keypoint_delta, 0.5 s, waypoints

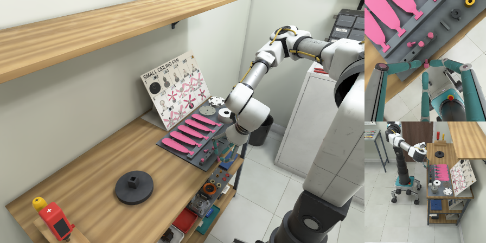R 161 698 671, -24 93 28, 90 32 -29, 23, tips 0 -17 200, 16 9 200, -16 9 200. Base. Camera 1544, 0 61 79, 100 0 0

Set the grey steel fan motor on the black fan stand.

R501502499503502498493498502t500506501i493496501m496502500 B500500500
